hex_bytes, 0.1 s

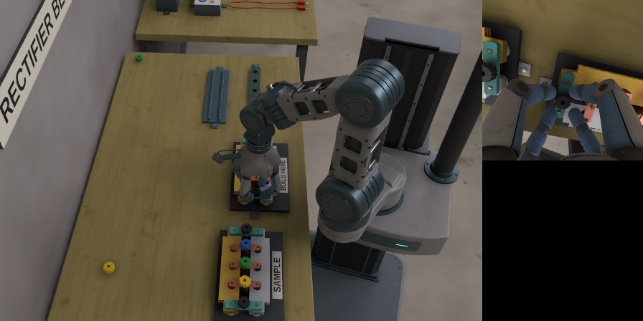R 50 1052 846, 0 100 0, 55 0 83, 33, tips 0 -26 158, 27 0 158, 0 26 158, -26 0 158. Base. Camera 1122, 1 75 67, 100 -1 0

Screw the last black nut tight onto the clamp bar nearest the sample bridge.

8067FC7F98137F07D6CB1800800800800800800800800800800800800800800800
